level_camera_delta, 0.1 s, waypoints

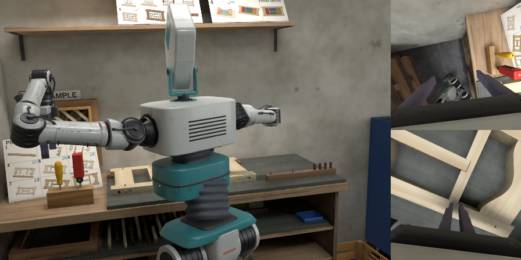R 43 548 1790, 0 100 0, 89 0 46, 18. L -540 315 1359, 0 100 0, -17 0 98, 128. Base. Camera 620, -1 19 98, 100 4 0

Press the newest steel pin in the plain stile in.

R500493500500500501500 L500499501500502500500 B500500499
